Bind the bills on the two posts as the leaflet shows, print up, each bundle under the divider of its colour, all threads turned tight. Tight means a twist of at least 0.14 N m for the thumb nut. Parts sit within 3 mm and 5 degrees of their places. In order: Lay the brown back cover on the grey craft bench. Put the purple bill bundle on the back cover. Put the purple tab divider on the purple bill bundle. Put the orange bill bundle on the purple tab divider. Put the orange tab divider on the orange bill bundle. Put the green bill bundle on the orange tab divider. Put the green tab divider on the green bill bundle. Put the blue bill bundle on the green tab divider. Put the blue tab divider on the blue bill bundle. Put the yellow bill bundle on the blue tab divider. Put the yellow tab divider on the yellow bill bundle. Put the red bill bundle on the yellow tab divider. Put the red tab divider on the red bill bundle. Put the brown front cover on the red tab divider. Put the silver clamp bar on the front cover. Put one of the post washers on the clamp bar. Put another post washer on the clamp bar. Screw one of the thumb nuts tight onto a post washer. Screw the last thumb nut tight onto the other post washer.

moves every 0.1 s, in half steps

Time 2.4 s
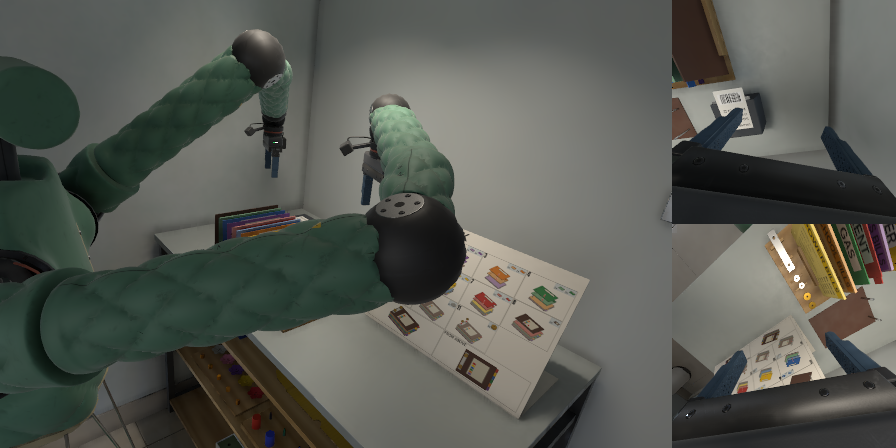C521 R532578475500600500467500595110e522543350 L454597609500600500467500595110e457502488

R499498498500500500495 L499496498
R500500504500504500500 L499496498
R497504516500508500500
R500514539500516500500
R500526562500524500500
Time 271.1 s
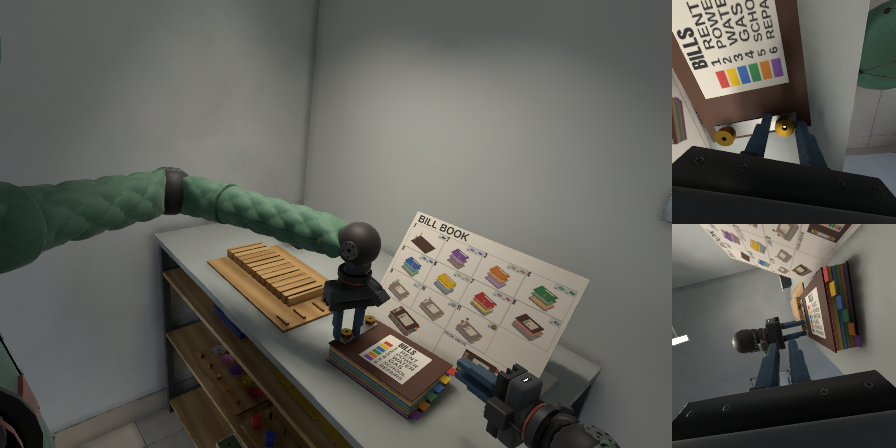C521 R567617396448507585505600495014e580585227 L521637438500600500407500463034e406582492

L497474499
L496454500
L496434501500500500536
L498426501
L497430499
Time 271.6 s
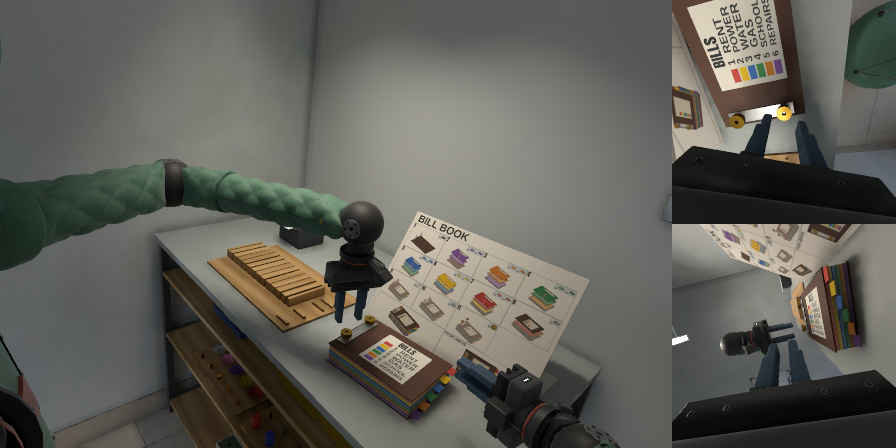C521 R567617396448507585505600495014e580585227 L520625438500600500407500463040e407576493

L497446499
L497466499
L496482501
hold
hold
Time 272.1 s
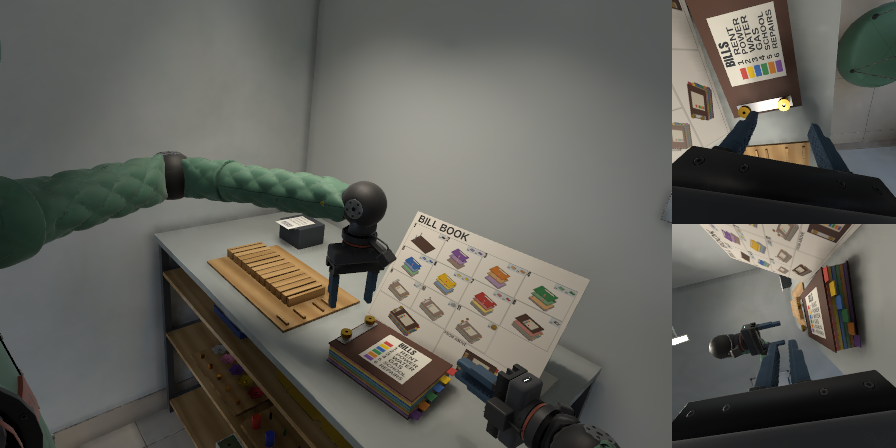C521 R567617396448507585505600495014e580585227 L520617438499600500407500463070e407573493

L497498499
hold
hold
hold
hold
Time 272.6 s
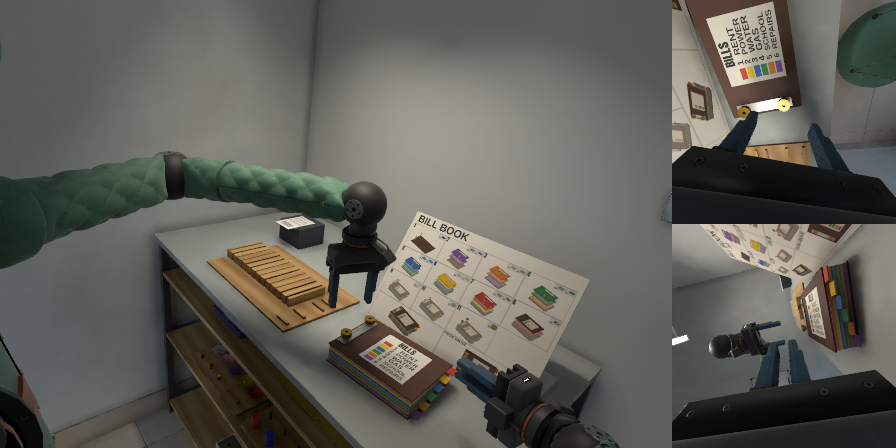C521 R567617396448507585505600495014e580585227 L520617438499600500407500463070e407573493

hold
hold
hold
hold
hold
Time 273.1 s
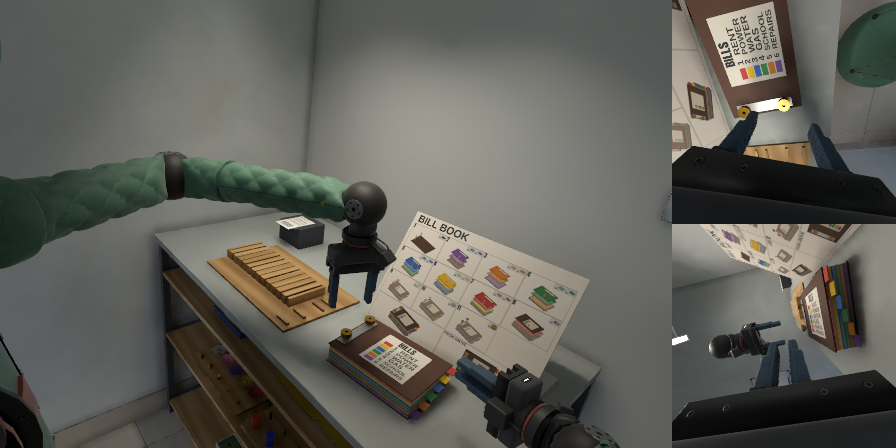C521 R567617396448507585505600495014e580585227 L520617438499600500407500463070e407573493

done
